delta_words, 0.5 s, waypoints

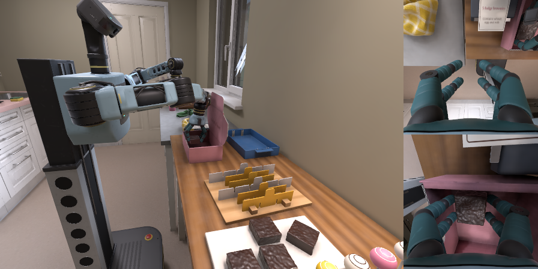R -34 371 925, -16 99 -4, 96 16 21, 52, tips 19 -33 131, 19 35 131, -19 34 131, -19 -33 131. L -144 219 1085, 0 100 0, 22 0 -98, 28, tips 19 22 131, 19 -22 131, -19 -22 131, -19 22 131. Base. Camera 420, 0 35 94, 100 -1 0

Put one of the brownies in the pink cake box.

R down 23 tipaway 0 close 14t500501499i500498499m500498500r500501499 L right 0t500500500i500500500m500500500r500500500 B500500500
